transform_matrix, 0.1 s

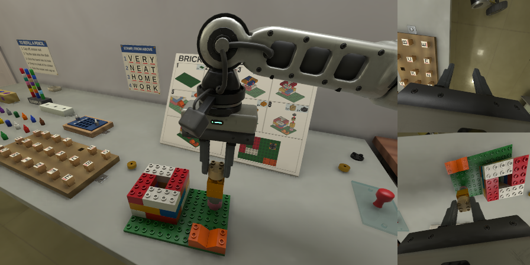R 388 -32 112, 0 0 -100, 23 97 0, 29. L 340 380 122, 0 0 -100, -87 50 0, 44. Base. Head 0 30. Camera 130 0 336, 87 0 -50, 0 -100 0
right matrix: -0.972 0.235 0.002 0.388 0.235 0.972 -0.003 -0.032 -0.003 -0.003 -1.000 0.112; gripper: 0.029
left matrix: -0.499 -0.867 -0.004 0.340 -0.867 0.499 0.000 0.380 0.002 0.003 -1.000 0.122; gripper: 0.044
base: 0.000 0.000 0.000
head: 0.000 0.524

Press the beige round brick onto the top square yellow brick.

right matrix: -0.972 0.236 0.001 0.388 0.236 0.972 -0.003 -0.033 -0.002 -0.003 -1.000 0.107; gripper: 0.001
head: -0.002 0.523
